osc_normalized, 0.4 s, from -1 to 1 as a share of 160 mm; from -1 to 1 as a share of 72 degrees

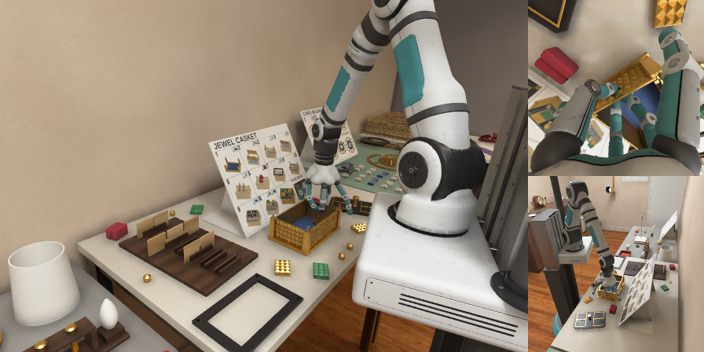R 330 -308 59, -3 0 -100, 27 96 -1, 5, tips 0 -10 146, 89 -29 145, 7 8 146, -6 8 146, -89 -29 145. Base. Camera 144 663 518, 35 -87 -35, -92 -38 5

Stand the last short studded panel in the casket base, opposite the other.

[-0.003, 0.003, -0.004, 0.000, 0.000, 0.000, 0.92, 0.000, -0.116, 0.071, 0.000, 0.000, 0.000, 0.058, 0.104, 0.074, -0.049, 0.091, 0.057, 0.000, 0.000, 0.000, 0.000, 0.000, 0.000]
